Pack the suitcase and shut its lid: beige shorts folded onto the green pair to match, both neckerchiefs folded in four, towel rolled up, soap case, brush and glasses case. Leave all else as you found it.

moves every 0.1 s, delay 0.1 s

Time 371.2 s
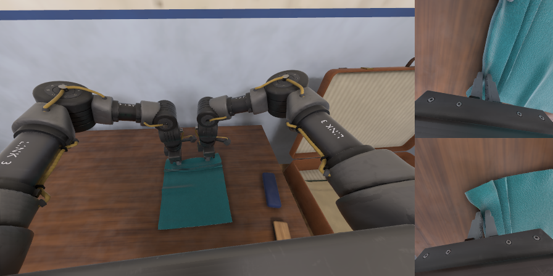C549 R499646344500600500516500401008e553550336 L464646338500600500516500401007e413550320 E494549

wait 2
R500499504 L499500504
R500498507 L499498508
R499496511500501500500 L499496513500501500500
R499495514500502500500 L499495516500502500500
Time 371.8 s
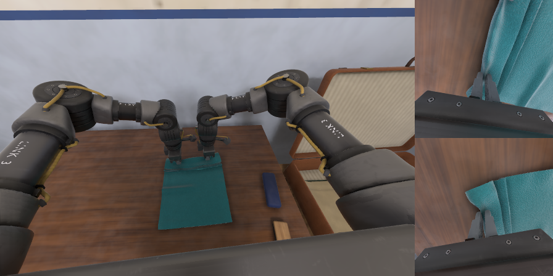C549 R499645345500600500516500401008e553549336 L464645340500600500516500401007e413549320 E494549

R499495516500502500500 L498495519
R499496518 L498496520500502500500e507493502
R498497519500502500500 L498497521
R498497520 L498497522500502500500
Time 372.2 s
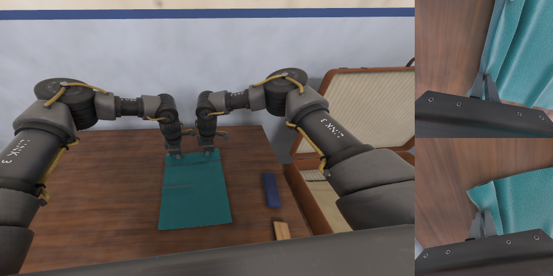C549 R499643351500600500514500401007e551548335 L463644346500600500514500401007e415548320 E494549

R498498518500502500500 L498497520
R499497514 L499496516501502500500
R499495508502501500500 L499494509502501500500
R500492502504501500500 L500492502504501500500
